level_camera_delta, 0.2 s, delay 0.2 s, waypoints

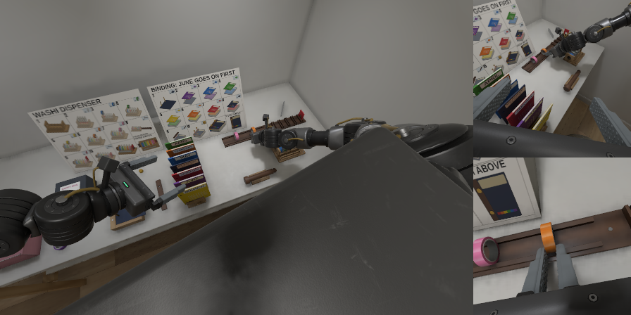R 99 770 576, -24 73 64, 94 0 35, 13. L -187 447 204, 55 53 65, 74 6 -67, 110. Base. Camera 1606, 0 87 49, 100 0 0

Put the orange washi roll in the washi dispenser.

R502476499500500500487 B500500500
